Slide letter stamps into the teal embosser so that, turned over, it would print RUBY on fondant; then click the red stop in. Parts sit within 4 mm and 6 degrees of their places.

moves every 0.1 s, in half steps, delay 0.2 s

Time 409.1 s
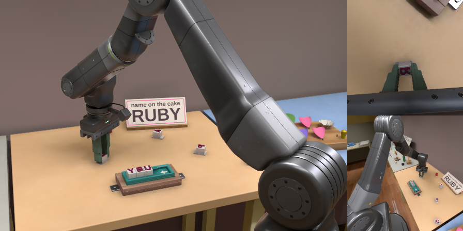C524 R454644502501600500453500412022e495522449

R546436477500466500500
R561446471500464500500
R570460466500464500500
R575472462500464500500
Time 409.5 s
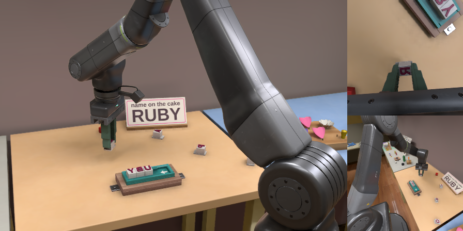C524 R461631499500600500475500403022e503513444

R576480461498464499500
R578490462498464499500
R581496462500466500500
R579504461500466500500
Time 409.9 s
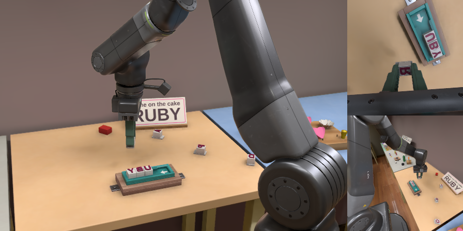C524 R477626491500600500502500400022e514504437

R575512462501464498500
R563522468501468498500
R547528476500474500500
R525520487500486500500
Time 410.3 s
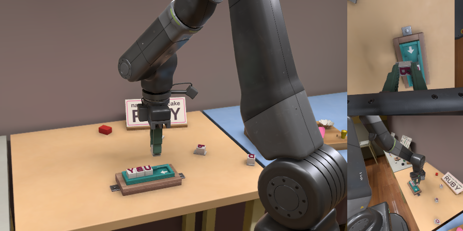C524 R493628483500600500528500404022e523498432

hold
hold
hold
hold
hold
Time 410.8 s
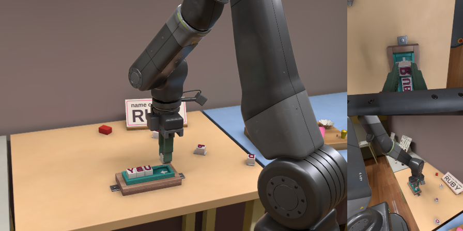C524 R498631481500600500536500407022e524498432

R500500500
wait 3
R501510498
R501520498500498500500
R500524500
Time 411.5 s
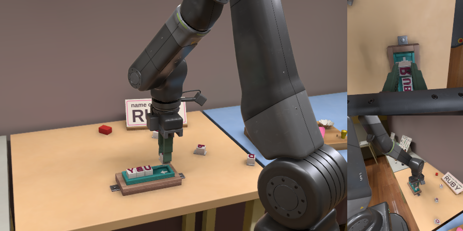C524 R497631481500600500536500407022e524498433

R500524500
R501524498
R501520498
R500510497
